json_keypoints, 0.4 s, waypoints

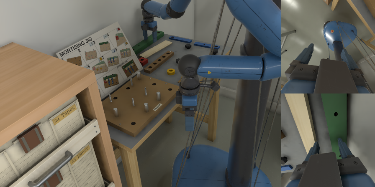R 394 -646 849, 0 0 -100, 87 -50 0, 64. L 139 216 925, 0 0 -100, 0 -100 0, 94. Base. Camera 137 976 1596, 18 -79 -58, -98 -15 -11
{"right": {"points": [394.3, -646.2, 969.0, 358.1, -625.5, 849.0, 430.6, -667.1, 849.0]}, "left": {"points": [139.2, 215.9, 1044.9, 139.1, 158.9, 924.9, 139.1, 272.9, 924.9]}, "base": [0.0, 0.0, 0.000]}

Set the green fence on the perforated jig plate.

{"right": {"points": [407.0, -652.7, 974.2, 370.5, -631.9, 854.3, 443.0, -673.5, 854.1]}, "left": {"points": [139.4, 216.3, 1044.9, 139.4, 159.3, 924.8, 139.4, 273.3, 924.9]}, "base": [0.2, -0.2, 0.000]}
